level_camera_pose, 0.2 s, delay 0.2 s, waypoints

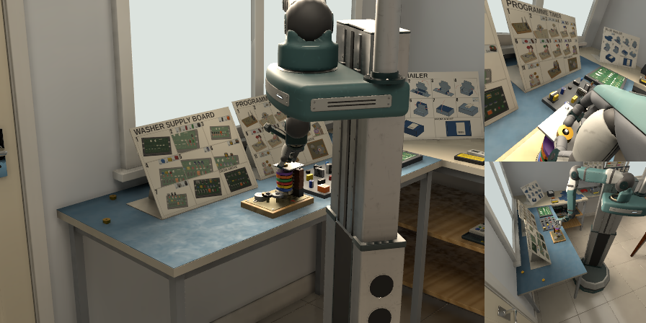R 129 717 2178, -35 91 23, 49 -3 87, 8, tips 18 31 107, 18 62 108, 6 45 63. Base. Camera 1625, 0 31 95, 100 1 0
R532679795465591523549497587008t500500500i500500500m500500500 B500500500

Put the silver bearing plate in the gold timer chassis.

R532682794465591523550498587000t500508496i502489494
